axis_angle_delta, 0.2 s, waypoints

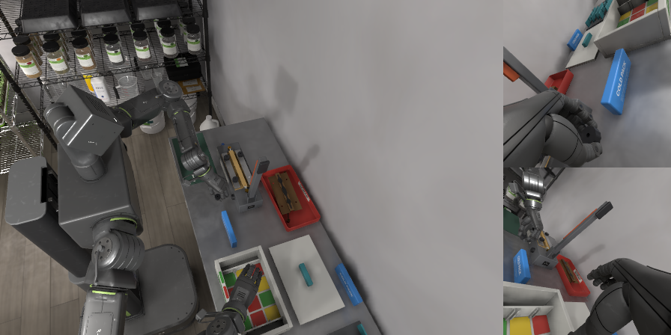R 365 -340 1042, 31 33 -89, 61 65 45, 81, tips 13 -11 103, 18 89 104, 3 89 105, -11 90 102, -24 88 86. L 396 38 921, 0 0 -100, -74 67 0, 16, tips 13 -24 104, 21 -53 105, 4 -54 105, -8 -34 49, -18 -34 44. Base. Camera 232 -575 1978, 26 54 -80, 93 -35 7

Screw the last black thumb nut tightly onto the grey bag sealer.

right position: 0.0 0.0 0.0; thumb: 0.0 0.0 0.0; index: 0.0 0.0 0.0; middle: 0.0 0.0 0.0; ring: 0.0 0.0 0.0; little: 0.0 0.0 0.0
left position: 4.4 1.5 3.4; rotation: 0.00 0.00 1.00 16.5; gripper: 0.1; thumb: 0.2 -2.1 -0.8; index: -0.3 1.1 -0.4; middle: 0.0 1.1 -0.4; ring: -0.1 -0.1 -0.1; little: 0.0 -0.1 -0.1
